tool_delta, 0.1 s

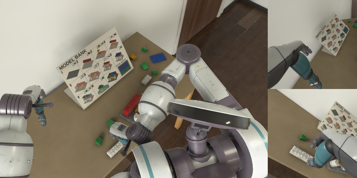R -78 1172 461, 0 100 0, -72 0 69, 44, tips 22 25 154, 30 90 155, 5 91 154. L -398 907 500, -1 100 0, 27 0 -96, 119, tips 22 14 152, 30 -130 154, 6 -130 154. Base. Camera 1240, 0 84 55, 100 0 0

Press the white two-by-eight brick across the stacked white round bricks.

R508494513500500501499t500501500i500500500m500500500 L501500500 B500500500
